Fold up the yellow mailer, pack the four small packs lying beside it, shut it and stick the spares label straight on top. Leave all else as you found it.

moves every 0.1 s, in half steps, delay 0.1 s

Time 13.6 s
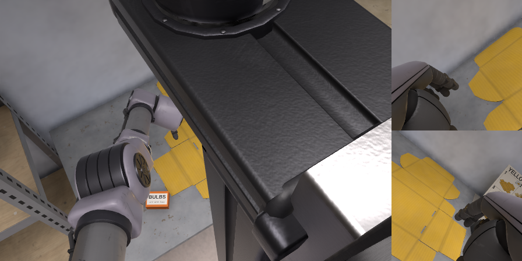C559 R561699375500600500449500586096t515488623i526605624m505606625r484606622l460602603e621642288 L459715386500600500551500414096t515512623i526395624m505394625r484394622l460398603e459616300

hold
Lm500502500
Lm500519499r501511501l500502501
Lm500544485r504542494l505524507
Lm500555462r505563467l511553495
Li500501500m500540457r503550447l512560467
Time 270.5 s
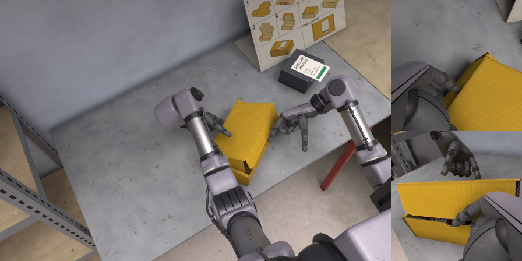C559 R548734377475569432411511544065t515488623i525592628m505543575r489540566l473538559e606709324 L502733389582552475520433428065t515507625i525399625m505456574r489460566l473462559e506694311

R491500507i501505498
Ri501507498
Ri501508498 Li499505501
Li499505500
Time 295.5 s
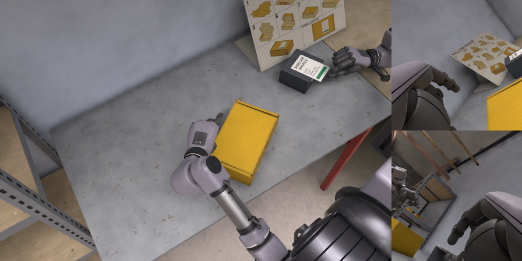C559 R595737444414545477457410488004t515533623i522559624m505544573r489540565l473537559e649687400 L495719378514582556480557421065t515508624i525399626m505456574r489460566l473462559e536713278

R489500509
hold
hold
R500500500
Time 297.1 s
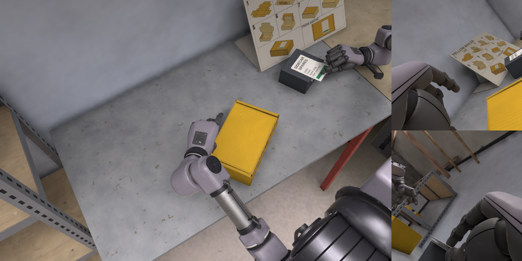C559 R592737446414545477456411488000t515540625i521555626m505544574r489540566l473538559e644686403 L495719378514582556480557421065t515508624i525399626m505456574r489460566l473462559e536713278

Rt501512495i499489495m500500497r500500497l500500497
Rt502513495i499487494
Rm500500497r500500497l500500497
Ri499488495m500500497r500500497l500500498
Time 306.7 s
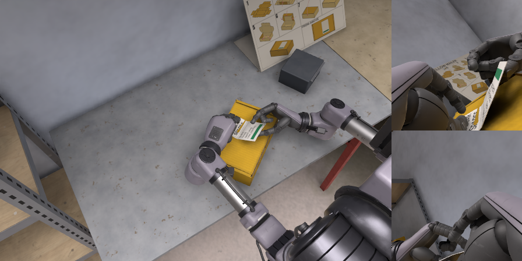C559 R528727387411514456456447572016t514524625i522565626m505543574r489540566l473537559e635712336 L510735393531571563468570436000t517458621i522439625m505456574r489460566l473462560e538711289

R518500486t503500500
R520502489t500503499
R515502492t498504499
R511500495
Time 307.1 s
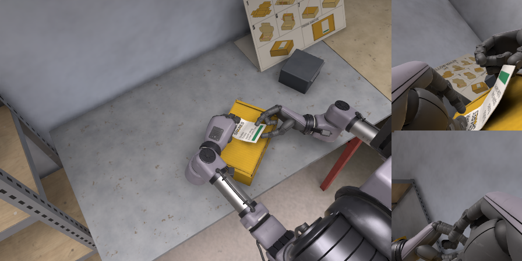C559 R532727385411514456456447573013t516526625i522565626m505543574r489540566l473537559e639711335 L511735393531571563468570436000t516458621i522439625m505456574r489460566l473462560e538711289

R505500497
Lt493545503
hold
R504498499498500498500
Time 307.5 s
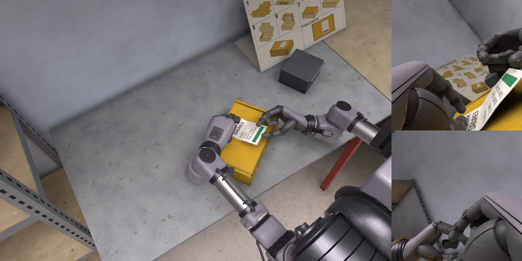C559 R532727384411514456456447573012t515527625i522565626m505543574r489540566l473537559e640711335 L510735393531571563468570436000t517458621i522439625m505456574r489460566l473462560e538711289

R510484499496498487500
R516472500495498479500
R510472503516494484500
R497484504541486495500
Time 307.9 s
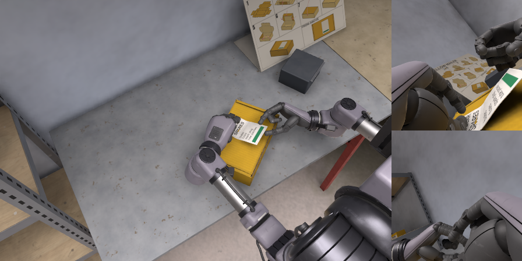C559 R534723385414523455449450571012t515527625i522565626m505543574r489540566l473537559e642710332 L511735393531571563468570436000t516458621i522439625m505456574r489460566l473462560e538711289

R489492505556480502500
R491494505558480504500
R492494503558480504500
R492494503558480504500
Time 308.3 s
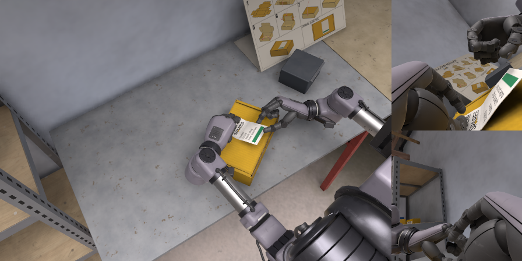C559 R532722386420540456443427537012t515527625i522565626m505543574r489540566l473537559e639712342 L510735393531571563468570436000t517458621i522439625m505456574r489460566l473462560e538711289

R492494501558480504500
R492494501558480504500
R492494501558480504500 Lt493545503
R492494501558480504500
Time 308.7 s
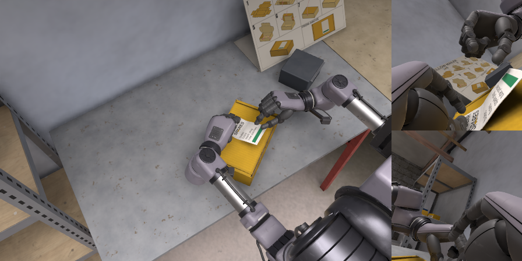C559 R530722387424555465443418496012t515527625i522565626m505543574r489540566l473537559e634712348 L510735393531571563468570436000t517458621i522439625m505456574r489460566l473462560e538711289

R492494499558482502500
R492496501554482501500
R483504504550482503500
R475518509538486501500
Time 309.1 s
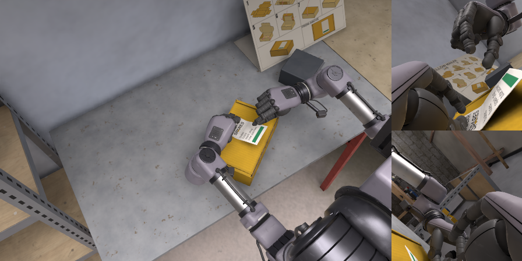C559 R528721388426564478447425461012t515527625i522565626m505543574r489540566l473537559e629713350 L510735393531571563468570436000t517458621i522439625m505456574r489460566l473462560e538711289

R462538513522492501500
R457552518
R470556514
R491546505
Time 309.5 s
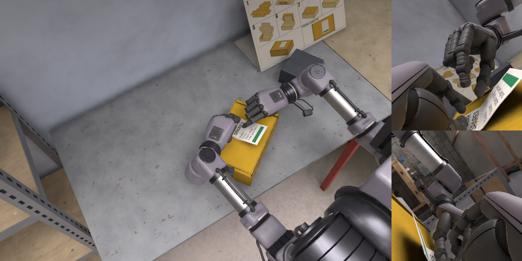C559 R520729392426565483450430449012t515527625i522565626m505543574r489540566l473537559e618712353 L510735393531571563468570436000t517458621i522439625m505456574r489460566l473462560e538711289

R512528489
R523514479
R530510472t502494502 Lt492544503
R534508472t502492502
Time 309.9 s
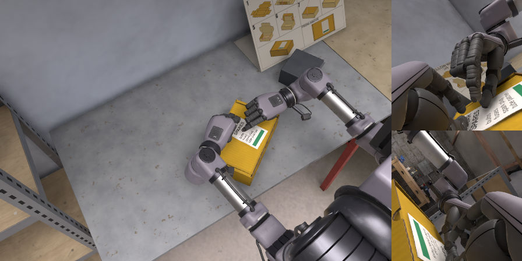C559 R522733390426565483450430448005t513534623i522565626m505543574r489540566l473537559e620713351 L510735393531571563468570436000t518459621i522439625m505456574r489460566l473462560e538711289

R534508472t503490502
R534506472t503488502
R534506472t504488502
R532506474t504487503
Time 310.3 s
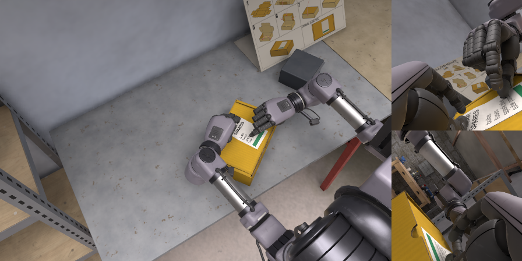C559 R527733386426565483450430448006t514533623i522565626m505543574r489540566l473537559e624713348 L510735393531571563468570436000t517459621i522439625m505456574r489460566l473462560e538711289

R523508481t504486503
Rt504486503 Lt491544503
R507508493t504485503
Rt504484502
R507504495t504482502i500501500 L505528495t491546503i500497501
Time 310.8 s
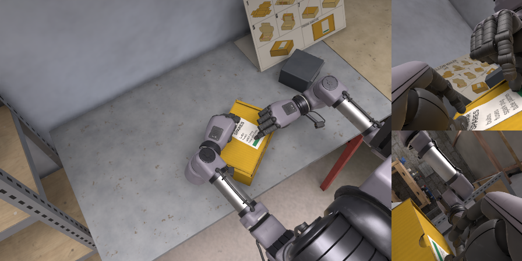C559 R530733383426565483450430448007t514532624i522565626m505543574r489540566l473537559e628713345 L510735393531571563468570436000t517459621i522439625m505456574r489460566l473462560e538711289

R508484497t505478502i501504500 L505506491t492550502i501494501
R514460502t505473501i501508500 L502482482496498501500t492553500i501491500
R530440520t503472499i501510500 L497464451491498505500t494553498i501489500
R543430538500500500500t499486498i501510500 L491458420487496506500t497546495i501489500
